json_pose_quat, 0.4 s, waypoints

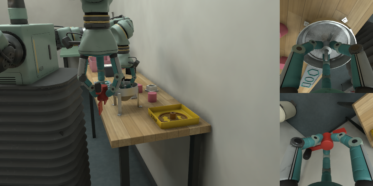R 413 -369 226, -1 0 -100, 75 66 0, 21, tips 0 -17 146, 16 10 146, -17 10 146. L 412 74 107, 0 0 -100, -27 -96 0, 18, tips 0 17 146, 14 -8 145, -15 -9 145. Base. Camera 540 -920 395, -6 95 -30, 100 5 -2
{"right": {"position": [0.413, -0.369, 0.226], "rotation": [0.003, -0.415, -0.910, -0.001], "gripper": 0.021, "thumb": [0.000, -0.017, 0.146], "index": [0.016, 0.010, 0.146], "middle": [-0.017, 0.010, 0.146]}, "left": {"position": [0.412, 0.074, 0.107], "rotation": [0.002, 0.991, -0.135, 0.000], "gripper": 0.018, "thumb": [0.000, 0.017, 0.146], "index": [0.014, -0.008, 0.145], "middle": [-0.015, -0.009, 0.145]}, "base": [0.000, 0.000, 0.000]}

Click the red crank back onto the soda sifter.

{"right": {"position": [0.412, -0.369, 0.226], "rotation": [0.003, -0.415, -0.910, 0.000], "gripper": 0.006, "thumb": [-0.001, -0.006, 0.141], "index": [-0.003, 0.002, 0.136], "middle": [0.003, 0.002, 0.135]}, "left": {"position": [0.412, 0.074, 0.109], "rotation": [0.002, 0.991, -0.135, 0.001], "gripper": 0.005, "thumb": [0.000, 0.018, 0.146], "index": [0.015, -0.008, 0.145], "middle": [-0.016, -0.009, 0.145]}}
